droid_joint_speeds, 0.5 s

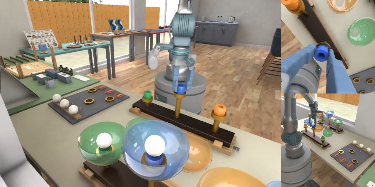R joints -49 8 124 0 48 163, 293 305 192, 0 1 -100, 91 -41 0, 36. Torso joints 119. Base. Camera 737 805 484, -43 -79 -44, -88 47 1

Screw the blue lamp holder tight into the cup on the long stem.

[0.01, 0.00, 0.00, 0.00, -0.01, -0.01, 0.49, 0.000, 0.000, 0.000, 0.000]
